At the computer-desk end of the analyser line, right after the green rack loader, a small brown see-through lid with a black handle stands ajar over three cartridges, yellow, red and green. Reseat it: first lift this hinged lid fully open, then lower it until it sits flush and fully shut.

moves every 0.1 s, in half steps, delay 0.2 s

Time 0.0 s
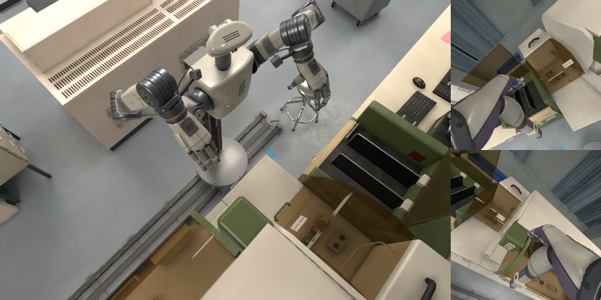C566 R478673330500600500573500431096t515488623i521606624m504606625r487607622l472604602e413685374 L560684382500600500427500569096t515512623i521394624m504394625r487393622l472396602e572677465

hold
B500500497
B500501490
B500502481
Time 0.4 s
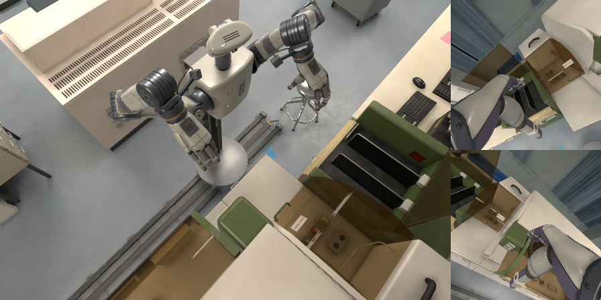C566 R478673330500600500572500431096t515488623i521606624m504606625r487607622l472604602e413685375 L560684381500600500428500569096t515512623i521394624m504394625r487393622l472396602e572677465

B500504471
B500505461
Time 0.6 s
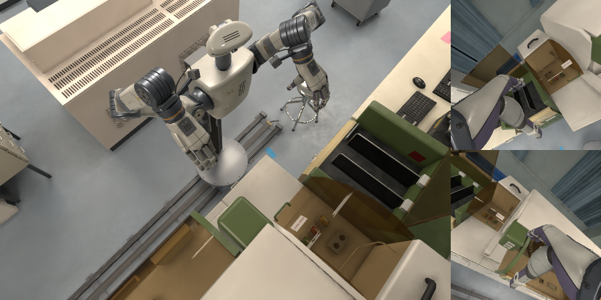C566 R475673331500600500570500429096t515488623i521606624m504606625r487607622l472604602e411685377 L559684380500600500429500571096t515512623i521394624m504394625r487393622l472396602e572677463

B500505452
B499506444
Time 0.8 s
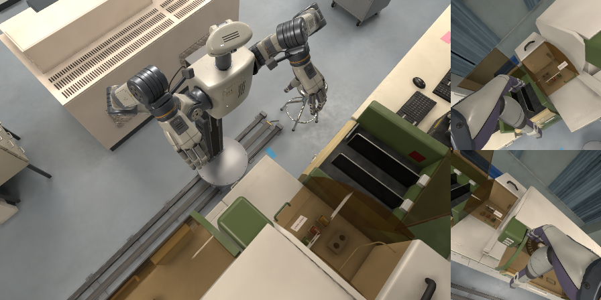C566 R470673332500600500568500426096t515488623i521606624m504606625r487607622l472604602e409685379 L556684377500600500432500574096t515512623i521394624m504394625r487393622l472396602e572677461

B499507438
B499508432
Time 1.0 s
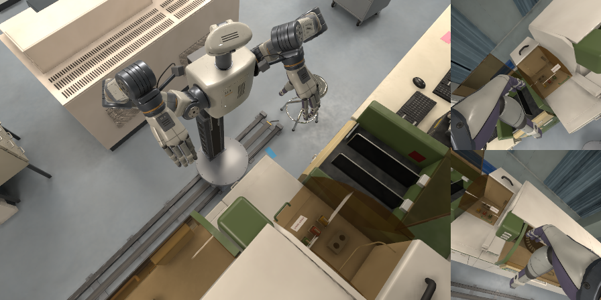C566 R458673335500600500560500420096t515488623i521606624m504606625r487607622l472604602e401685389 L548684372500600500440500580096t515512623i521394624m504394625r487393622l472396602e573677452

B498509426
B497509423
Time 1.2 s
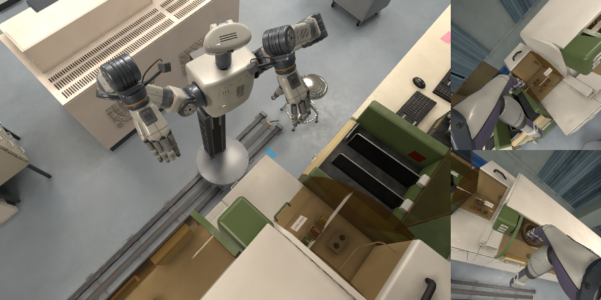C566 R445673340500600500551500414096t515488623i521606624m504606625r487607622l472604602e394685400 L539684367500600500448500586096t515512623i521394624m504394625r487393622l472396602e572677444

B497509422
B497509420
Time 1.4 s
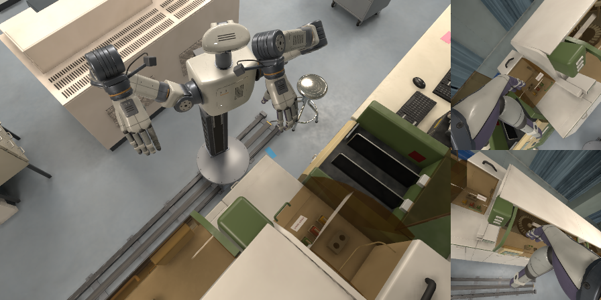C566 R432673347500600500541500409096t515488623i521606624m504606625r487607622l472604602e389685412 L528684363500600500459500591096t515512623i521394624m504394625r487393622l472396602e570677436

B496509421
B495508422
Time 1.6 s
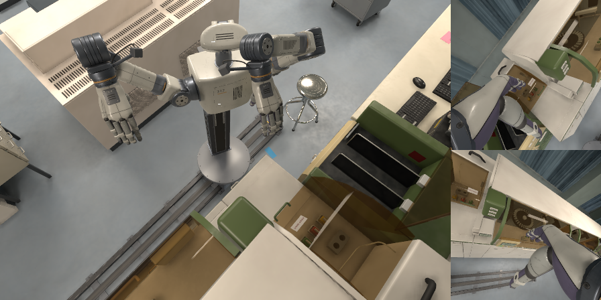C566 R419673356500600500529500404096t515488623i521606624m504606625r487607622l472604602e384685426 L516684360500600500470500596096t515512623i521394624m504394625r487393622l472396602e567677427

B494508424
B495507428
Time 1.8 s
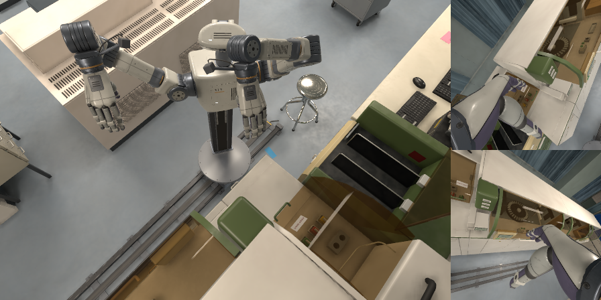C566 R407673367500600500518500402096t515488623i521606624m504606625r487607622l472604602e381685441 L504684359500600500482500598096t515512623i521394624m504394625r487393622l472396602e563677420

B495506434
B495505438
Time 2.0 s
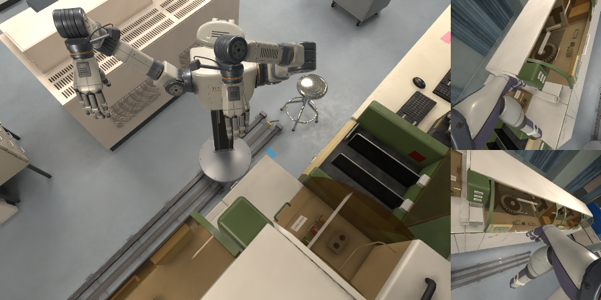C566 R398673379500600500507500400096t515488623i521606624m504606625r487607622l472604602e380685455 L493684360500600500493500600096t515512623i521394624m504394625r487393622l472396602e558677414

B496505446
B496504454
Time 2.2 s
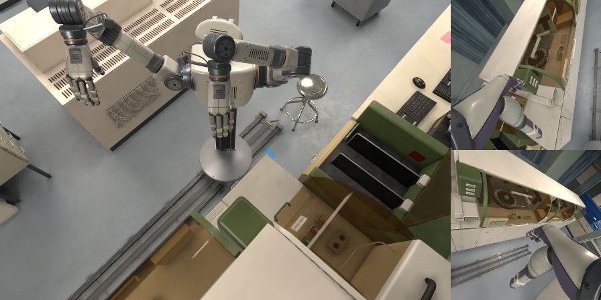C566 R390673389500600500497500400096t515488623i521606624m504606625r487607622l472604602e379685467 L483683362500600500503500600096t515512623i521394624m504394625r487393622l472396602e553677409

B496502462
B498502471
